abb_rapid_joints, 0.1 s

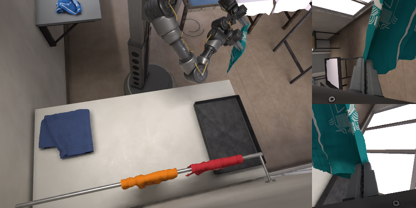R joints 44 19 -66 120 -13 -99 -10, 554 -68 1133, 82 -1 -57, 57 0 82, 2. L joints 107 -4 -140 125 -78 -57 141, 554 139 1133, 82 0 -57, -57 0 -82, 2. Torso joints 925. Base. Camera 256 -1013 2089, -7 40 -91, 95 31 7
T_ROB_R: MoveAbsJ [44.4,19.2,-65.6,120.3,-12.8,-99.1,-10.2], vmax, fine, tool0;
T_ROB_R: g_MoveTo 2.4;
T_ROB_L: MoveAbsJ [106.9,-3.9,-140.1,125.2,-77.7,-56.8,140.7], vmax, fine, tool0;
T_ROB_L: g_MoveTo 2.1;
Set_torso [924.9];
Set_base [0.0,0.0,0.0];

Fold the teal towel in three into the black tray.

T_ROB_R: MoveAbsJ [44.5,19.2,-65.7,120.5,-12.9,-99.2,-10.1], vmax, fine, tool0;
T_ROB_R: g_MoveTo 3.8;
T_ROB_L: MoveAbsJ [107.0,-4.1,-140.3,125.3,-78.0,-56.8,141.3], vmax, fine, tool0;
T_ROB_L: g_MoveTo 0.2;
Set_base [-1.0,0.1,-7.2];
